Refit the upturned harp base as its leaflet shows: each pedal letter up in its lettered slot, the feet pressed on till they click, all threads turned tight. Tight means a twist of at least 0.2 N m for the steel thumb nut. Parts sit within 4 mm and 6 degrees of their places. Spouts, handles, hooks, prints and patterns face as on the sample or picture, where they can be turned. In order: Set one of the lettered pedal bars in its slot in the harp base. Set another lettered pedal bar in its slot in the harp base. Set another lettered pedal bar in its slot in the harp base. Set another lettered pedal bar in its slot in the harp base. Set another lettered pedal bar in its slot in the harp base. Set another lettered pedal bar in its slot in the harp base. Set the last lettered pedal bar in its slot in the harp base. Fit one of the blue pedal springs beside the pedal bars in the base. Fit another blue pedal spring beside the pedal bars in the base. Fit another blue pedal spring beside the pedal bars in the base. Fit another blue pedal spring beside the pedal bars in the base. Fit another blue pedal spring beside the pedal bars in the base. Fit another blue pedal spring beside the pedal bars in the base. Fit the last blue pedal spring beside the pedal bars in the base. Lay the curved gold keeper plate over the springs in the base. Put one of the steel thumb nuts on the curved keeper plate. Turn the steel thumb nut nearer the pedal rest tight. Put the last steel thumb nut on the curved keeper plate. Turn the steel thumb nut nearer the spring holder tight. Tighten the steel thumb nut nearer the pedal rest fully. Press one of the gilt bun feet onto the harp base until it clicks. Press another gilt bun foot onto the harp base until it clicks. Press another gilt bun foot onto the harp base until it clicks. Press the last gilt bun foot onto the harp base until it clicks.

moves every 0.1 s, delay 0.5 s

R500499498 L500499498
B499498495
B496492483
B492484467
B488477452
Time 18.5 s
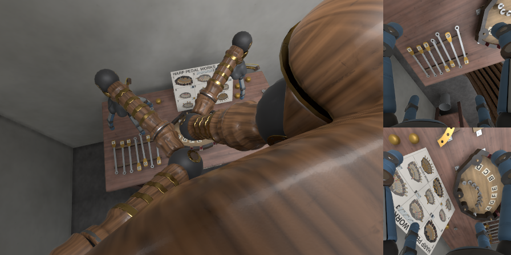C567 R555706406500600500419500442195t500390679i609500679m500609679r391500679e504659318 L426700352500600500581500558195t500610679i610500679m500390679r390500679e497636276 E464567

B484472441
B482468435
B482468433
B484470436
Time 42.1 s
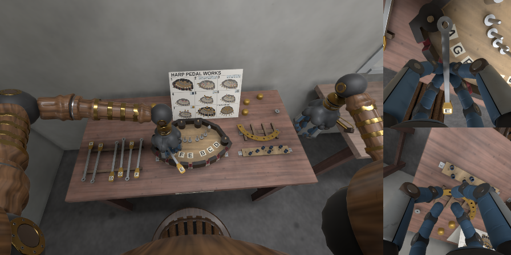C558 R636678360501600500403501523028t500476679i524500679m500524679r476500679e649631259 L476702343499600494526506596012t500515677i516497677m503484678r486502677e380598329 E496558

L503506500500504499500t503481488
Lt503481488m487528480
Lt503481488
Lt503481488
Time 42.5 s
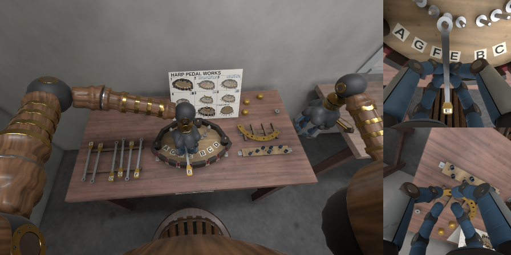C558 R635678359500600500403500523028t500476679i524500679m500524679r476500679e649631258 L496703345499600493565506576012t500515677i516497677m502484678r486502677e399597339 E496558

Lt503481488
Lt503481488
L499499498t503481488
Lt503481488m486529480
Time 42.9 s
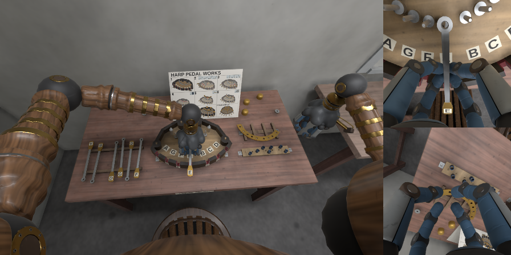C558 R635678359501600500403500523028t500476679i524500679m500524679r476500679e649631258 L500706345499600493572505569012t500515677i516497677m502484678r486502677e403598341 E496558

Lt503481488
Lt503481488
L499499499t504481487m486529479
Lt504481487
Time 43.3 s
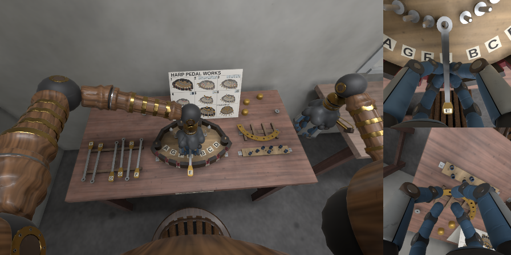C558 R635678359500600500403500523028t500476679i524500679m500524679r476500679e649631258 L500706345500600493572505569012t500515677i516497677m502484678r486502677e403598341 E496558

L498499498501500500500t504481487
L498500497502499499500t504481488
L498501497502499499500t504481488
L498503498t504481488
L499504498t504481488
L499505499t504481488m485529479
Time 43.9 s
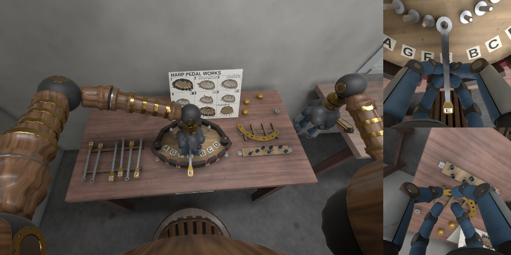C558 R635678359500600500403500523028t500476679i524500679m500524679r476500679e649631258 L500706345500600493572505569012t500515677i516497677m502484678r486502677e403598340 E496558

L499506499t504481488
L499509499t504481488
L499512499t504481488r524483483
L499513499t504481488
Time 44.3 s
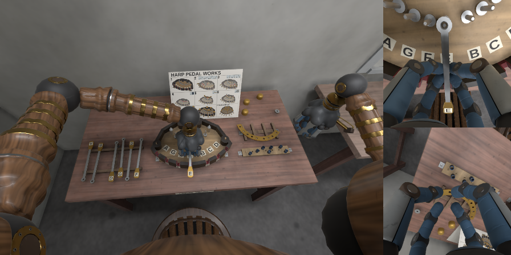C558 R635678360500600500403500523028t500476679i524500679m500524679r476500679e649631258 L500707345500600496572503570012t500515677i516497677m502484678r486502677e402599340 E496558

L499513499t504481488
L499512499t504481488
L499508499t504481488
L499503499t504481488
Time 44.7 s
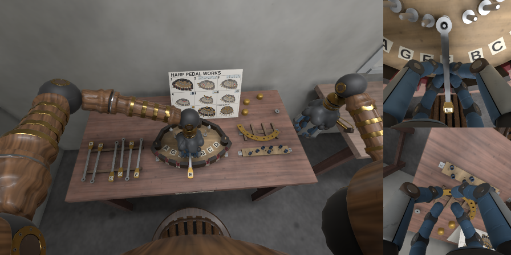C558 R635678360500600500403500523028t500476679i524500679m500524679r476500679e649631258 L499711345500600496572503570012t500515677i516497677m502484678r485502677e403601339 E496558

Lt504481488
Lt504481488m484529479
Lt504481488
Lt502490494i484508491m494516490r513493492
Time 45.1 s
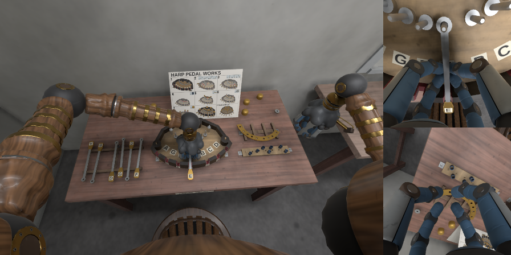C558 R635678360500600500403500523028t500476679i524500679m500524679r476500679e649631258 L499717345500600496572503570012t500515677i516497677m502484678r485502677e404604339 E496558

Lt500499500i499500500m500501500r501500500
Lt500501500i501500500m500499500r499500500
Lt500501500i501501500m499499500r498499500
Lt500502499i502501499m499498499r498499499
Lt500503499i502501499m499498499r497499499
Lt500503499i503502499m498497499r496499500
Lt500503500i503502500m498497500
L499495499t500504501i505502501m499495501r495499501
L499487499t500504501m499496501r495498501
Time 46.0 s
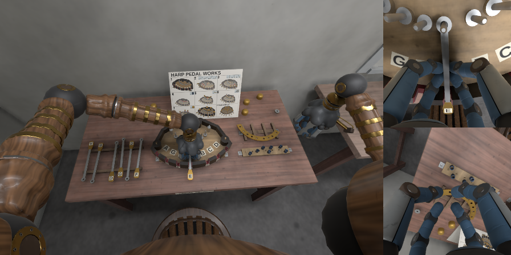C558 R635678360500600500403500523028t500476679i524500679m500524679r476500679e649631259 L499718345500600496572503570016t500517678i518496678m503482678r484503677e404605339 E496558

L490479500501500500500t500503501i503502501m499497501r496498501
L475475501501499500500t500502501i502501501r497499501
L461476501
L451482502500499500500i501501501
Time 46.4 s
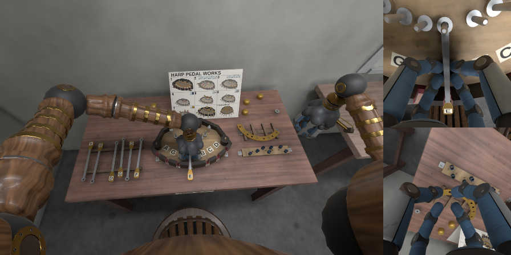C558 R635678360500600500403500523028t500476679i524500679m500524679r476500679e649631258 L499718345500600495572503570022t500521677i521497677m501479677r480502677e404605338 E496558

L447487502m500499500
L447490503501500501500
L447492503501500501500
L447493503
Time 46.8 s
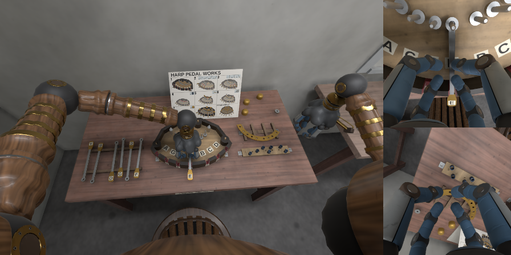C558 R635678359500600500403500523028t500476679i524500679m500524679r476500679e649631258 L494710345500600497571502570030t500525678i525499678m500475678r476500678e398599338 E496558

L447494503500499500500
L446497503
L446503503501499501500
L448512502501499501500
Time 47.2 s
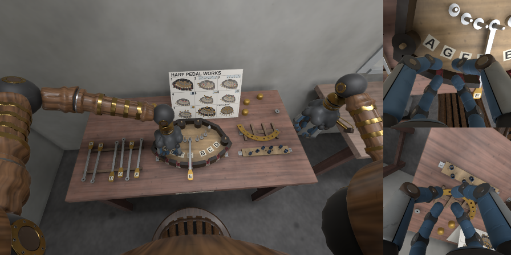C558 R635678360500600500403500523028t500476679i524500679m500524679r476500679e649631258 L473704347500600498571501571031t500525679i526500679m500475679r475500678e379590331 E496558

L456523502501499500500
L468533502501499500500
L481534501
L492527500
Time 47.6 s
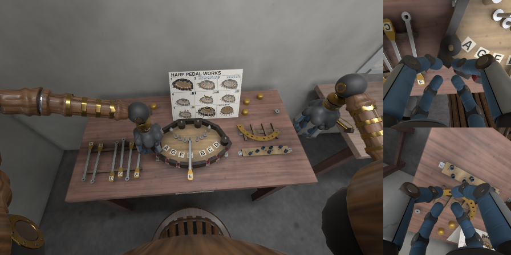C558 R636678360500600500403500523028t500476679i524500679m500524679r476500679e649631258 L450701348500600499570501571032t500525679i526500679m500474679r475500678e362582319 E496558

L498516499
L500506499
L500501499
hold
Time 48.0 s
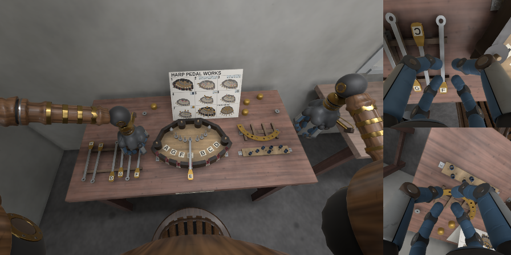C558 R636678360500600500403500523028t500476679i524500679m500524679r476500679e650631259 L431711350500600500569500572032t500525679i526500679m500474679r475500678e354583310 E496558

hold
L499504499501500500500
L500509499
L500511498
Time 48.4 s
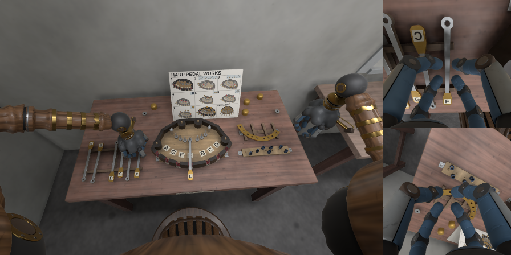C558 R636678360500600500403500523028t500476679i524500679m500524679r476500679e650631258 L429719350500600500569500572032t500525679i526500679m500474679r475500678e355588309 E496558

L500512499
L500511499
L499509499
L499505499
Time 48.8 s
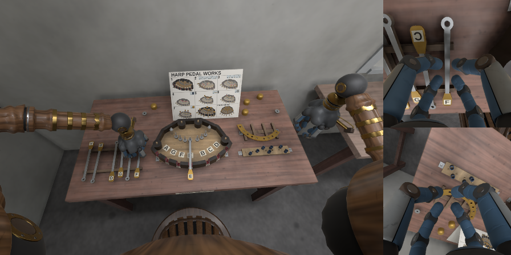C558 R636678360500600500403500523028t500476679i524500679m500524679r476500679e650631259 L429720350500600501569500572032t500525679i526500679m500474679r475500678e355589309 E496558

hold
hold
Lt500497500i497500500m500502500r501500501
Lt500495500i495500500m500504500r504500501
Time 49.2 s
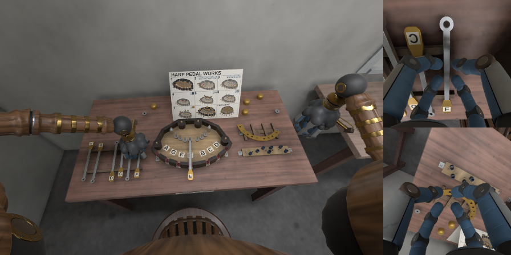C558 R636678360500600500403500523028t500476679i524500679m500524679r476500679e650631259 L429725350500600501569500572032t500525679i526500679m500474679r475500678e356592309 E496558

Lt500495500i495500500m500504500
Lt500495500i495500500m500505500r506500500
Lt500495500i494500500m500505500r506500500
Lt500501500i499500500m500505500r506500500
Lt500499499i497500498m500501499r502499498
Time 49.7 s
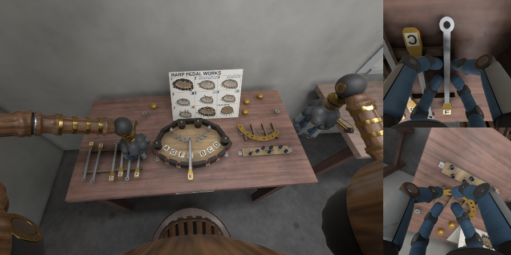C558 R636678360500600500403500523028t500476679i524500679m500524679r476500679e650631259 L429727350500600501569500572031t500525679i525500679m500474679r475500679e357593309 E496558

Lt500490495i486501492m499512493r513499492
Lt500481490i474501485m499523486r523499485
Lt500478487i468501479m499530480r530499480
Li470504480
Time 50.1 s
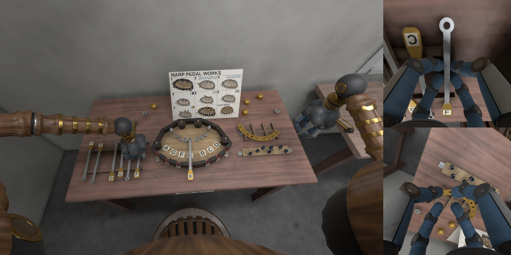C558 R636678360500600500403500523028t500476679i524500679m500524679r476500679e650631259 L429727350500600501569500572021t500519679i520500680m500479679r480501680e357593309 E496558

Li472507481m497526482r525495483
Li472508481r524493484
Li472509481r524492484
hold
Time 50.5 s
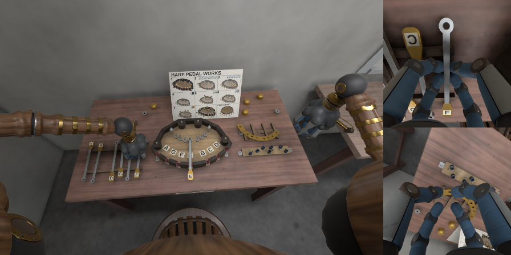C558 R636678360500600500403500523028t500476679i524500679m500524679r476500679e650631259 L429727350500600501569500572015t500516678i518498678m501482678r484502677e357593309 E496558

L499498499i472510481r524491484
L499491499
L501481499i472511481m496526483r524490484
L505468499499502500500
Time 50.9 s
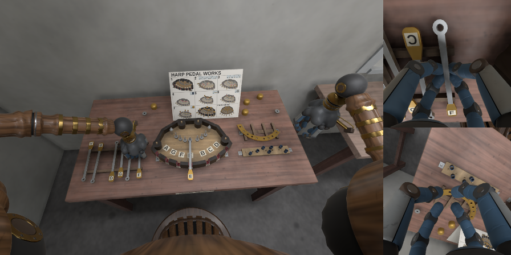C558 R636678360500600500403500523028t500476679i524500679m500524679r476500679e650631259 L429727350500600501569500572011t500515677i516495677m502484677r487504676e357594309 E496558

L512458499499504500500i472513481r524489484
L524459498498506500500
L536465498497507500500
L545474497497507501500t501482488i472514480m495526482r524488484
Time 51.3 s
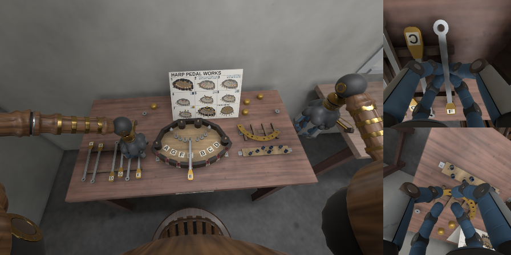C558 R636678360500600500403500523028t500476679i524500679m500524679r476500679e650631258 L429724350500600501569499572011t500515677i516496677m502484677r487504676e356593309 E496558

L549482497498507500500e530503529
L551490497499506500500t501482488i472515480r524487484
L552495496499504500500
L552497495499504500500t501482488i472516480
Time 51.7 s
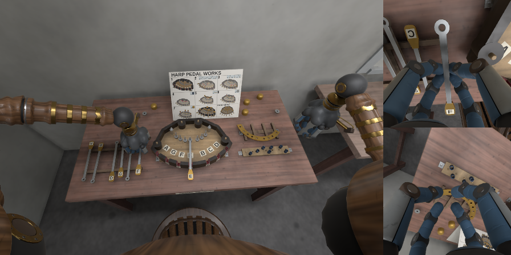C558 R636678360501600500403500523028t500476679i524500679m500524679r476500679e650631259 L437708350500600499574501567011t500515677i516496677m502484677r486503676e357583312 E496558

L552498496499504499500
L550500497498505499500t501482488i472517480m494526482r523486484
L545502497498505499500
L529506498499504500500t501482488i472518479r523485484
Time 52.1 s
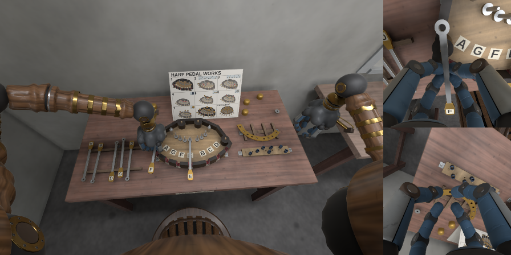C558 R636678360501600500403500523028t500476679i524500679m500524679r476500679e649631258 L459702349499600497580503560011t500515677i516496677m502484677r486503677e368582324 E496558

L514509497
L504506498500501499500
Lt501481488i471518479m492526482r523484484
L498499499t501481488
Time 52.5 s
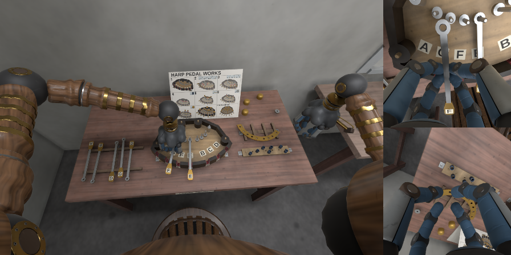C558 R635678360501600500403500523028t500476679i524500679m500524679r476500679e649631258 L482702347499600495584504554011t500515677i516497677m502484677r486503677e386587336 E496558

Lt501481488
Lt501481488r523483484
L500500498502500500500t502481488
L500502497503500500500t502481488m491527482
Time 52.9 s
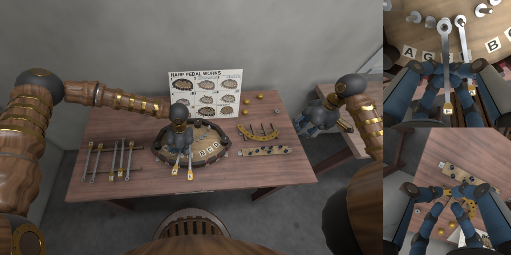C558 R635678359500600500403500523028t500476679i524500679m500524679r476500679e649631258 L488705347499600494585504552012t500515677i516497677m503484677r486503677e395591339 E496558

L499503497t502481488r523483484
L499504498t502481488
L499505499t502481488m491527481
L499505499t502481488
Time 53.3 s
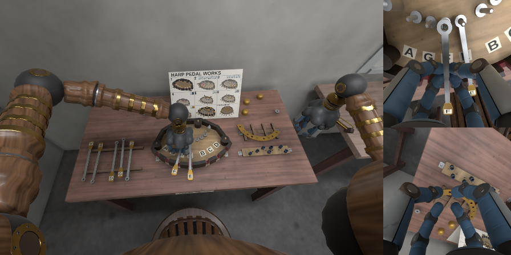C558 R635678359500600500403500523028t500476679i524500679m500524679r476500679e649631258 L488705347499600495585504552012t500515677i516497678m503484677r486502677e394591339 E496558

L499507499t502481488m490527481
L499511499t502481488
L499513499t502481488
L499513499t502481488
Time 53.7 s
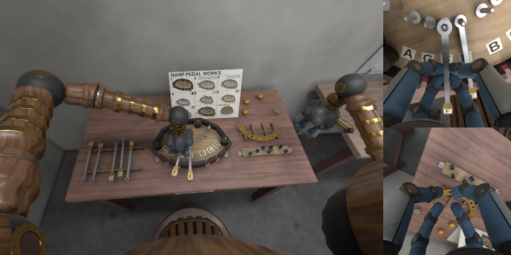C558 R635678360500600500403500523028t500476679i524500679m500524679r476500679e649631258 L488707346499600497585503552012t500515677i516497678m503484677r486502677e395592339 E496558

L499512499t502481488
L499510499t502481488
L499505499t502481488m489527481
L499501499t502481488
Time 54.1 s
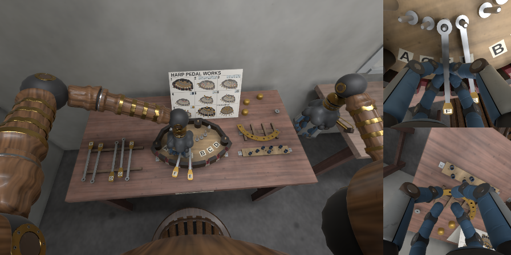C558 R635678360500600500403500523028t500476679i524500679m500524679r476500679e649631258 L488712346499600497585503552012t500515677i516497677m503484677r486502677e396595339 E496558

Lt502481488
Lt502481488
Lt502486491i476511484m496521487r519491488
L500500499t501495497i492504496m497508496r506496497
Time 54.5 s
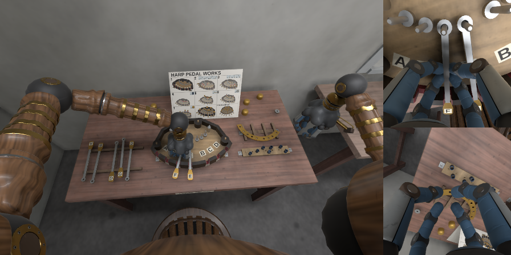C558 R635678359500600500403500523028t500476679i524500679m500524679r476500679e649631258 L488717346499600497585503552012t500515677i516497677m503484677r486502677e397598338 E496558

Lt500501500i501500500m500499500r499500500
Lt500501500
Lt500502500i501501500m499498500r498499500
Lt500502500i502501500m499498500r497499500
Lt500504500i503502500m499497500r496499500
Li504502500m499497500r496498500
Lr498499500
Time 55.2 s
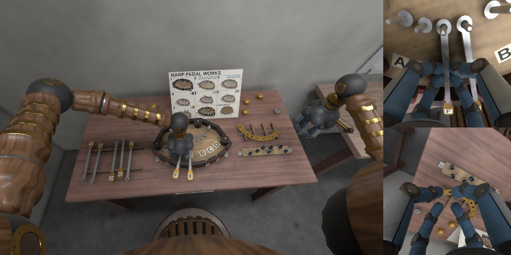C558 R635678360500600500403500523028t500476679i524500679m500524679r476500679e649631259 L488717347499600497586503552014t500516677i517496678m503483677r486503677e397598338 E496558

Li501500500m500500499
L499498499t500501500i501501500m499499500r497499501
L499491499t500502501i502502501m498498501r496499502
L498482498501498500500t500502501r496498502
L492473497501489500500t500502501
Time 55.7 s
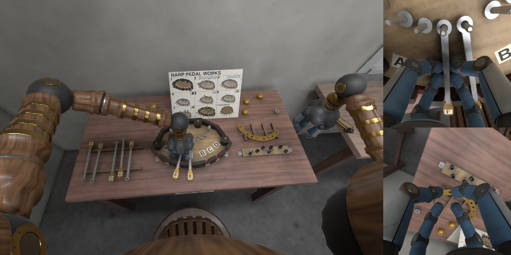C558 R635678360500600500403500523028t500476679i524500679m500524679r476500679e649631258 L488718347499600497585503552022t500521678i520497678m503479677r482503677e397598338 E496558

L485469495500479500500i501501500m499498501r498499500
L479474493500472500500i501501500
L474482492500468501500r499500500
L469489491500467501500
